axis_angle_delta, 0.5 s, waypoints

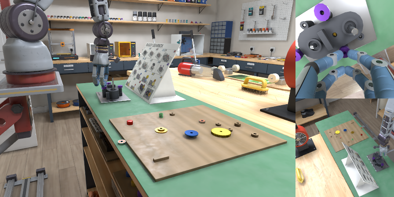R 498 136 77, -9 2 -100, -50 -87 3, 7, tips 18 -10 147, 18 13 147, -18 5 146, -18 -5 146. Base. Camera 287 -894 289, 40 88 -27, 91 -41 0

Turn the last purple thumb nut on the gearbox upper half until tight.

position: 1.5 0.7 -0.2; rotation: -0.01 0.00 -1.00 58.9; gripper: 0.0; thumb: 0.1 2.0 -1.0; index: 0.0 -2.7 -1.4; middle: 0.0 -2.5 -1.5; ring: 0.0 2.5 -1.5
base: 0.0 0.0 0.0
